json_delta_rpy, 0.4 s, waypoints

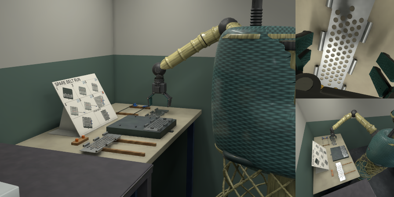R 831 -390 901, 0 -4 -100, -94 -35 1, 112. Base. Camera -523 1285 1348, 64 -74 -18, -76 -66 0

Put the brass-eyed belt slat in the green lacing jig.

{"arm": {"position": {"x": 2.4, "y": -0.4, "z": -0.4}, "rotation": {"roll": 1.7, "pitch": 0.5, "yaw": -0.7}}, "base": {"forward": 0.3, "left": 0.0, "turn_left": 0.0}}
